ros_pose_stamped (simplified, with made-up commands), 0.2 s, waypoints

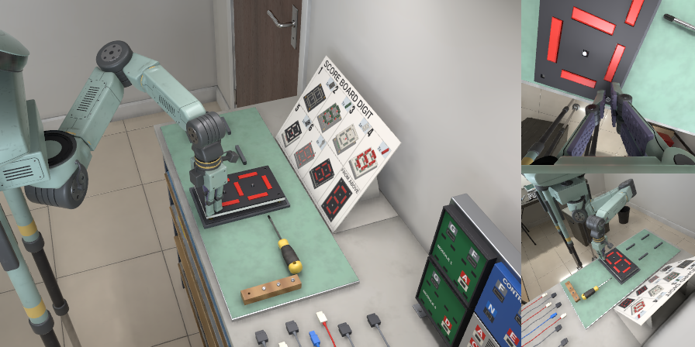R 574 -69 66, 0 0 -100, 33 -94 0, 8. Base. Camera 333 -1082 1115, 26 69 -67, 94 -34 0
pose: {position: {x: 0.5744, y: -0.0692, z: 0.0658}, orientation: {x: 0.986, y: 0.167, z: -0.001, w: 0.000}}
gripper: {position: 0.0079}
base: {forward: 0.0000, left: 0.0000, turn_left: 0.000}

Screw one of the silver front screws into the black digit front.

pose: {position: {x: 0.5748, y: -0.0723, z: 0.0658}, orientation: {x: 0.999, y: -0.037, z: -0.001, w: 0.000}}
gripper: {position: 0.0000}
base: {forward: 0.0000, left: -0.0001, turn_left: 0.000}
